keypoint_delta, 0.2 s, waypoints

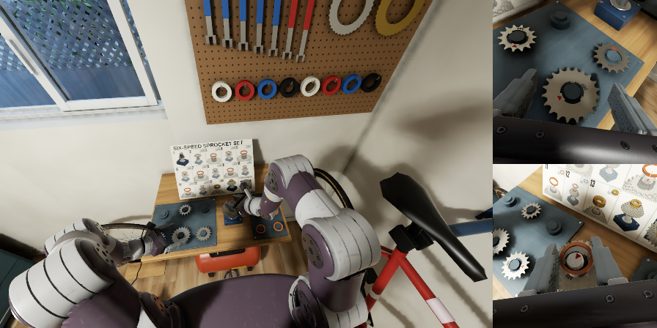R -64 711 458, -65 58 50, 61 -1 79, 43. L -308 801 345, 59 57 57, 69 1 -72, 94. Base. Camera 849, 0 71 70, 100 0 0

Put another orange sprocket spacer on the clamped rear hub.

R498500498503500504495500495 L499503499498502500497502499 B500500500
